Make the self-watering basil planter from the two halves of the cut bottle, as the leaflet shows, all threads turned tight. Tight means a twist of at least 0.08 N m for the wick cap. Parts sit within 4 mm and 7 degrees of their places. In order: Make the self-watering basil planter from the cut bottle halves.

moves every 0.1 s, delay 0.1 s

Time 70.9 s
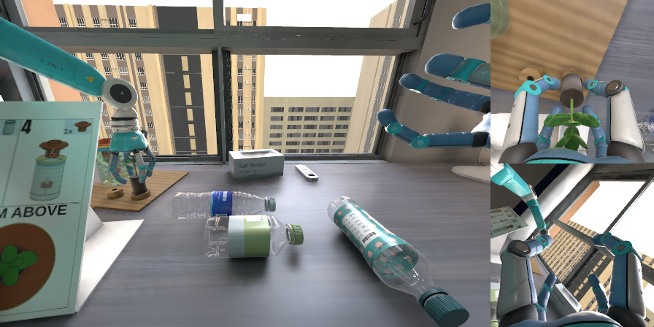C518 R547488295423458548553499585079t500454623i546500623m500546623r454500623e585543204 L422541354500600499560501580047t500530623i531500623m500469623r469500623e381454304 E532518

Lt500495500i494500500m500506500r505500500
Lt500495500i494500500m500506500r505500500
Lt500495500i494500500m500506500r505500500
Lt500495500i494500500m500506500r505500500
Lt500500499i499500500m500501500r505500500
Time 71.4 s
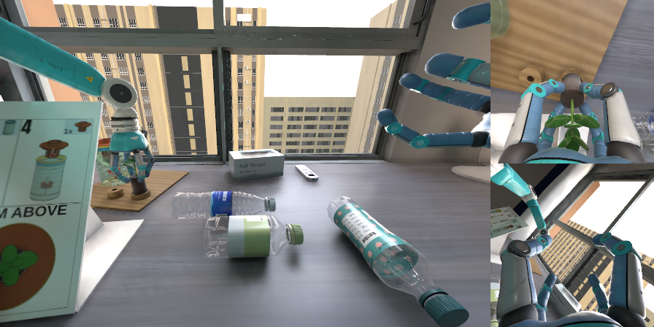C518 R547488295423458548553499585079t500454623i546500623m500546623r454500623e585543204 L422541354500600499560501580032t500523623i523500624m500477624r476500623e381454304 E532518

Lt500498499i497500499m500503499r501500500
Lt500494497i491500496m500509496r506500497
Lt500490497i486500494m500514494r510500495
Lt500492497i488500495m500512495
Lr509500497
L500497500
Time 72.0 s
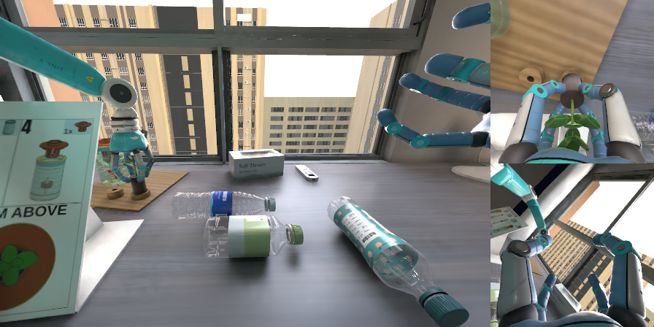C518 R547488295423458548553499585079t500454623i546500623m500546623r454500623e585543204 L422541354500600499560501580030t500522623i522500624m500478623r478500623e381454304 E532518

L500491500
L499482500
L497470501
L494462503
L487458509500500501500
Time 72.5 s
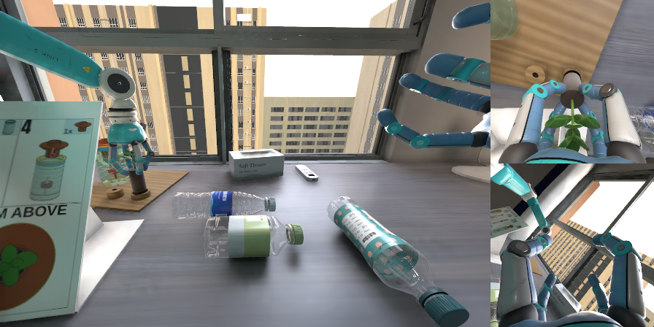C518 R547488295423458548553499585079t500454623i546500623m500546623r454500623e585543204 L421533354500600499560501580030t500522623i522500623m500478623r478500623e379452302 E532518

L480458513
L475461517
L471465520
L468469522
L466471522
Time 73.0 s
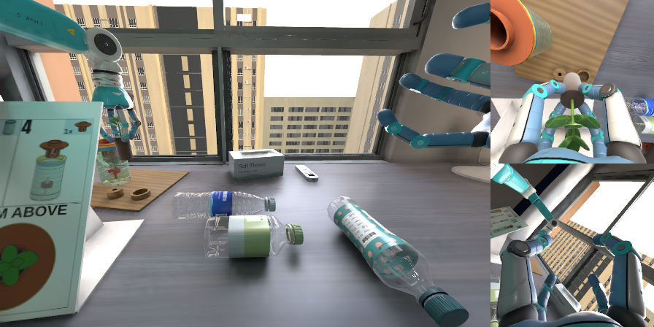C518 R547488294423458548553499585079t500454623i546500623m500546623r454500623e585543204 L410512362500600499560501580030t500522623i522500623m500478623r478500623e378450298 E532518

L466472523501500501500
L466474523
L467479522
L470486520500500501500
L478496514
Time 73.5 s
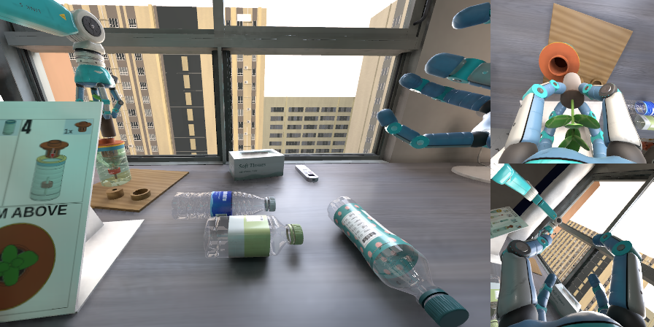C518 R547488294423458548553499585079t500454623i546500623m500546623r454500623e585543204 L392498374500600499560501580030t500522623i522500623m500478623r478500623e381450303 E532518

L487505508r509500496
L494505503
hold
hold
hold
L501503499
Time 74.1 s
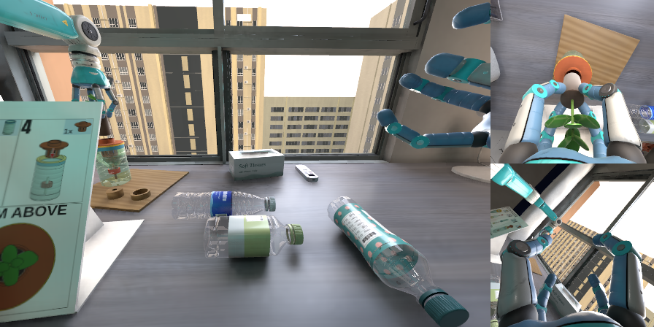C518 R547488294423458548553499585079t500454623i546500623m500546623r454500623e585543204 L385499378499600499560501580030t500522623i522500623m500478623r478500623e384451306 E532518

L502507499
L501509499e500498499
L500509499
L500508499
L499509499
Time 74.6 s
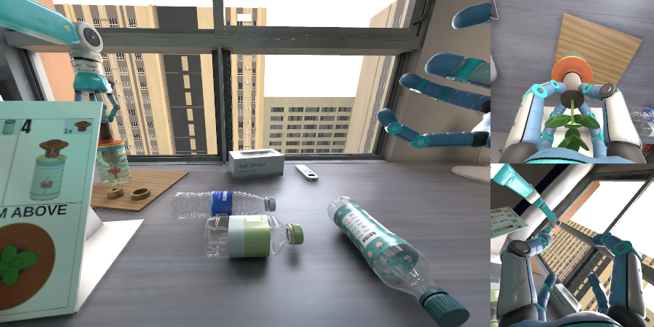C518 R547488295423458548553499585079t500454623i546500623m500546623r454500623e585543204 L386503378499600499560501580030t500522623i522500623m500478623r478500623e384451306 E532518

L499511499
L500514499
L500516499
L500516500
L500512499
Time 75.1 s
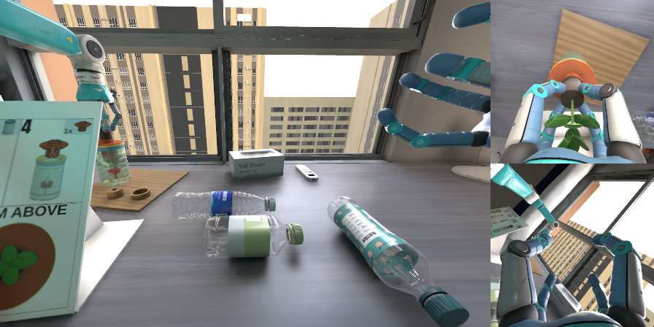C518 R547488294423458548553499585079t500454623i546500623m500546623r454500623e585543204 L386510378499600499560501580030t500522623i522500623m500478623r478500623e383452306 E532518

L500508499
hold
L500500500
hold
hold
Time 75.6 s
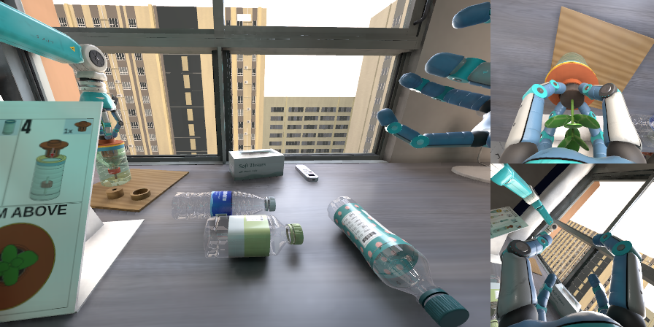C518 R547488295423458548553499585079t500454623i546500623m500546623r454500623e585543204 L386515378499600499560501580030t500522623i522500623m500478623r478500623e383453306 E532518

Lt500495498i492500497m501509497r507500498
L500497499t500498499i497500499m500503499r502500499
Lt500501500i501500500m500499500r499500500
Lt500502500i502500500m500498500r498500500
L499497500t500503500i503500500m500497500r497500500
L499495500t500504500i504500500m500496500r496500500
L500488499t500511500i512500500m500488500r488500500
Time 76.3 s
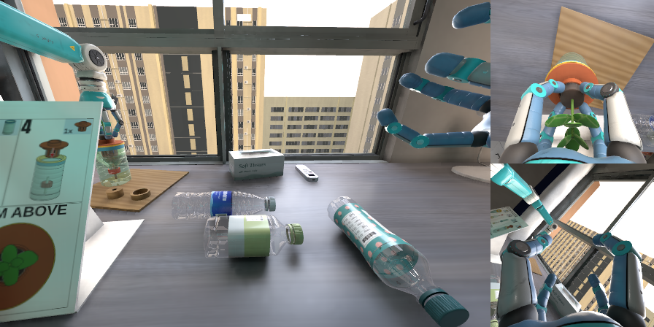C518 R547488295423458548553499585079t500454623i546500623m500546623r454500623e585543204 L386514378499600499560501580035t500525623i524500624m500476624r475500623e383453306 E532518

L500479499t500518500i519500499m500481499r481500500
L499471499t500524500i525500499m500475499r475500500
L500465500r481500500
L502464499
L507467498i505500500m500495500
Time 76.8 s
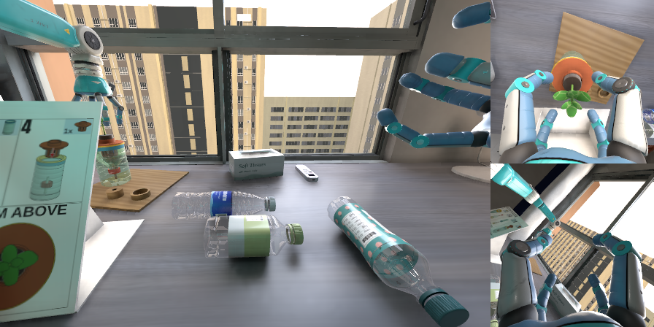C518 R547488295423458548553499585079t500454623i546500623m500546623r454500623e585543204 L386502378499600499560501580082t500548624i547500623m500453623r453500624e384451306 E532518

L521476493
L535486489
L542493487
L542497487
L533499489
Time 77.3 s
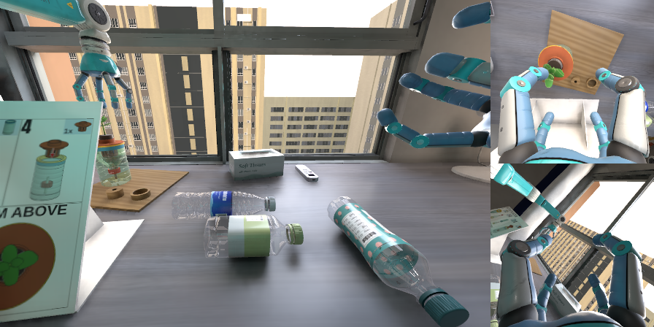C518 R547488295423458548553499585079t500454623i546500623m500546623r454500623e585543204 L400492374499600499560501580090t500552623i552500623m500448623r448500623e384448305 E532518

L522499492
L510499495
L503499498
hold
hold
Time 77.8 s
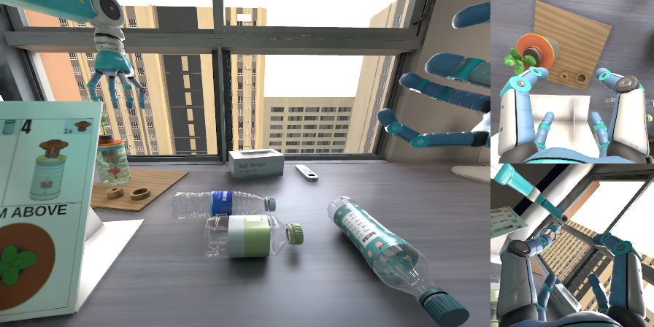C518 R547488295423458548553499585079t500454623i546500623m500546623r454500623e585543204 L410492371499600499560501580090t500552623i552500623m500448623r448500623e384448304 E532518

hold
hold
hold
hold
hold
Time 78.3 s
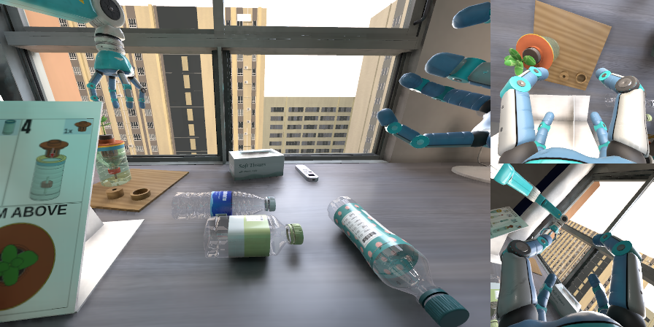C518 R547488295423458548553499585079t500454623i546500623m500546623r454500623e585543204 L410492371499600499560501580090t500552623i552500623m500448623r448500623e384448305 E532518

hold
hold
hold
hold
hold
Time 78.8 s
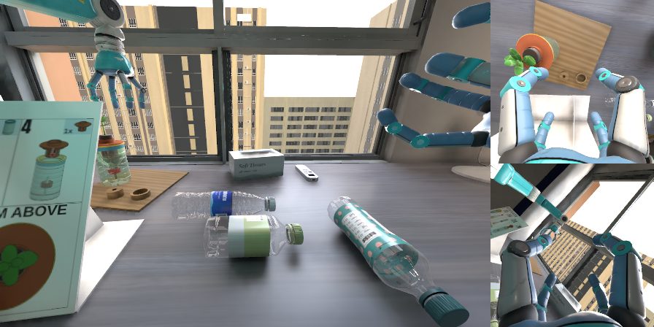C518 R547488295423458548553499585079t500454623i546500623m500546623r454500623e585543204 L410492371499600499560501580090t500552623i552500623m500448623r448500623e384448305 E532518

done
